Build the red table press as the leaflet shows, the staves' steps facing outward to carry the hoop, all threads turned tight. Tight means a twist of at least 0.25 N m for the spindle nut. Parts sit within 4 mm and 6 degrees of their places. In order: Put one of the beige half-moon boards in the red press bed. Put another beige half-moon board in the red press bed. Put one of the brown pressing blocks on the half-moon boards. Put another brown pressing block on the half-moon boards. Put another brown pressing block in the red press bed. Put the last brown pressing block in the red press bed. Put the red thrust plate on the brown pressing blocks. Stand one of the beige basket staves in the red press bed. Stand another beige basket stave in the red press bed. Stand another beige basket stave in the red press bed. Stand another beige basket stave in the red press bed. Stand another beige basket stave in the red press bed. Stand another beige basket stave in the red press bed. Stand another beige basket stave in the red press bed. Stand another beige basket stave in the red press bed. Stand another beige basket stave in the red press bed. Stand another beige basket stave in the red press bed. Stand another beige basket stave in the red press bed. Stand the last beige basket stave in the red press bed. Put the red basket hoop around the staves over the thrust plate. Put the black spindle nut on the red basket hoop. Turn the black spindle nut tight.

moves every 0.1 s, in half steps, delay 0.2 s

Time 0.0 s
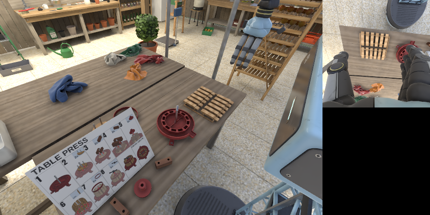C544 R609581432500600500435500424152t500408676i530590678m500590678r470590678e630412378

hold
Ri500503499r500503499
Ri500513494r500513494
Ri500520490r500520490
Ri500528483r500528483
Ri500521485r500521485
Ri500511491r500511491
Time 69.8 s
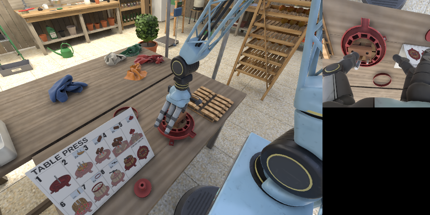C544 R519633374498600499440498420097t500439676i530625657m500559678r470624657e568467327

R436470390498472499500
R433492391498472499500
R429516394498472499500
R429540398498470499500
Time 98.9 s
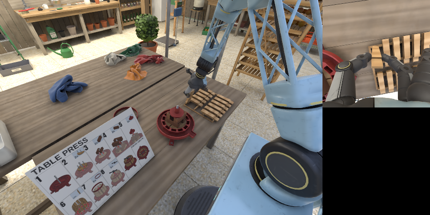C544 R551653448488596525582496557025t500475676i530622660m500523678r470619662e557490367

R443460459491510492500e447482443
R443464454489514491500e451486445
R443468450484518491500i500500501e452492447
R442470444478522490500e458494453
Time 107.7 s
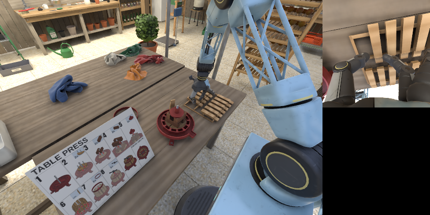C544 R567672450504600502583495556035t500470676i530624657m500528678r470625657e554507385

R497506494
R490502490
R486500488
R490500490
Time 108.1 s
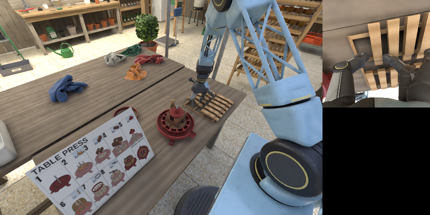C544 R566674449504600502583495556035t500470676i530624657m500528678r470625657e553508386

R496504495
R502510501
R503514502
R502512501
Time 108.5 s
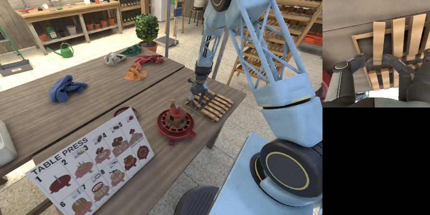C544 R565676448504600502583495556035t500470676i530624657m500528678r470625657e552508386

R500506500
hold
hold
Rt500503500m500497500
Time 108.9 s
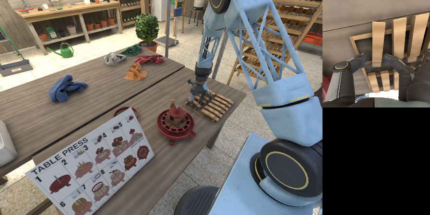C544 R565677448504600502583495556035t500470676i530624657m500528678r470625657e553509387

Rt500505500m500496500
Rm500496500
Rt500505500m500496500
Rt500505500m500496500
Rm500496500
Rt500500499i500499501m500499500r500499501
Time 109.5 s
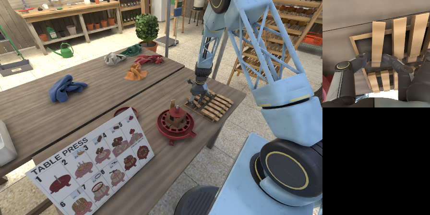C544 R565677448504600502583495556025t500475676i530624657m500524678r470625657e553509387

Ri500498502r500497502
R501490503504498505500i500497503
R503472506513498510500r500498502
R502452513520498514500t500501500i500498502r500499501
